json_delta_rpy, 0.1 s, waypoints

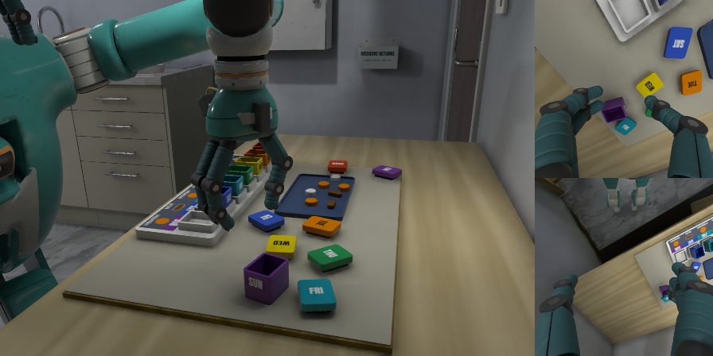R 370 -36 307, 0 0 -100, 0 100 0, 126, tips 0 -75 146, 12 74 147, -12 74 147. L 553 192 95, -1 0 -100, 16 99 0, 57, tips 0 38 145, 12 -37 147, -12 -36 147. Base. Camera 923 -162 310, -65 69 -33, 73 68 -3

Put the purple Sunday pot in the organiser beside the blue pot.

{"right": {"rotation": {"roll": 0.1, "pitch": 0.0, "yaw": 0.0}}, "left": {"position": {"x": 24.6, "y": -12.2, "z": -3.6}, "rotation": {"roll": -0.4, "pitch": -0.5, "yaw": 9.5}, "grip": 0.46, "thumb": {"thumb_x": 0.0, "thumb_y": 0.5, "thumb_z": 0.0}, "index": {"index_x": 0.0, "index_y": -0.4, "index_z": 0.0}, "middle": {"middle_x": 0.0, "middle_y": -0.4, "middle_z": 0.0}}, "base": {"forward": -0.3, "left": 0.0, "turn_left": 0.0}}
